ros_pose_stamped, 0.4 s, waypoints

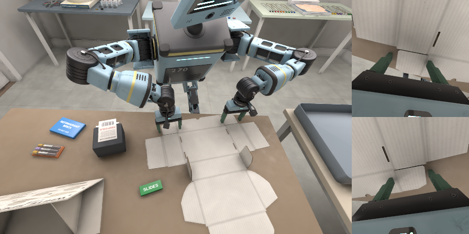R 409 -165 16, 0 7 -100, 0 -100 -7, 91. L 413 162 15, 0 -6 -100, 0 -100 6, 90. Base. Camera 888 -258 667, -63 16 -76, 21 98 3
right_pose: {position: {x: 0.4086, y: -0.1647, z: 0.0159}, orientation: {x: -0.999, y: 0.000, z: -0.001, w: 0.036}}
right_gripper: {position: 0.0906}
left_pose: {position: {x: 0.4128, y: 0.1618, z: 0.0153}, orientation: {x: 1.000, y: -0.001, z: 0.002, w: 0.030}}
left_gripper: {position: 0.0904}
base: {forward: 0.0000, left: 0.0000, turn_left: 0.000}

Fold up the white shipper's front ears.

right_pose: {position: {x: 0.4096, y: -0.1504, z: 0.0203}, orientation: {x: -0.999, y: 0.000, z: 0.001, w: 0.039}}
right_gripper: {position: 0.0908}
left_pose: {position: {x: 0.4130, y: 0.1462, z: 0.0187}, orientation: {x: 0.999, y: -0.001, z: 0.000, w: 0.037}}
base: {forward: -0.0001, left: -0.0001, turn_left: 0.000}
